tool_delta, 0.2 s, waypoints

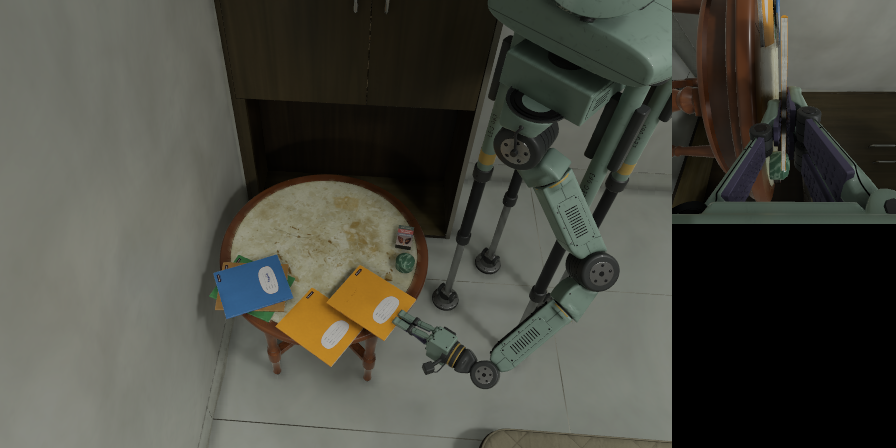R 172 1385 770, -80 0 61, 0 -100 1, 4. Base. Camera 1933, 0 79 62, 100 0 0

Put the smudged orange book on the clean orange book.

R552500521499500499496 B500500500
